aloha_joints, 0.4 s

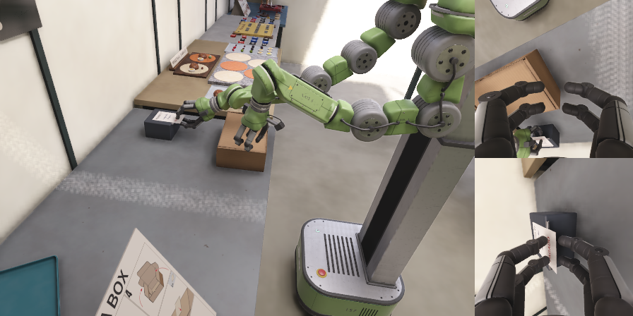R joints -15 38 7 40 -22 -34 -135, 827 -62 76, 86 -3 -50, -50 2 -86, 15, tips 19 -17 145, 18 15 145, -18 15 145, -18 -15 145. L joints 2 -15 80 51 61 -136 -62, 533 167 146, 14 -17 -98, 43 90 -9, 26, tips 18 21 131, 18 -21 130, -18 -21 131, -18 21 131. Torso joints 692. Base. Camera 490 1027 697, 7 -81 -58, -99 -14 7
[0.027, -0.270, 1.397, 0.883, 1.069, -2.368, -1.083, 0.21, 0.018, 0.021, 0.131, 0.018, -0.021, 0.130, -0.018, -0.021, 0.131, -0.018, 0.021, 0.131, -0.262, 0.657, 0.119, 0.699, -0.388, -0.589, -2.359, 0.12, 0.019, -0.017, 0.145, 0.018, 0.015, 0.145, -0.018, 0.015, 0.145, -0.018, -0.015, 0.145, 0.692, 0.000, 0.000, 0.000]

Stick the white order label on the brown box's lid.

[0.028, -0.269, 1.396, 0.882, 1.070, -2.368, -1.084, 0.21, 0.018, 0.022, 0.130, 0.018, -0.021, 0.130, -0.018, -0.021, 0.131, -0.018, 0.021, 0.130, -0.262, 0.659, 0.118, 0.697, -0.388, -0.589, -2.359, 0.08, 0.019, -0.014, 0.146, 0.018, 0.013, 0.147, -0.018, 0.012, 0.147, -0.018, -0.013, 0.147, 0.692, 0.000, 0.000, 0.000]
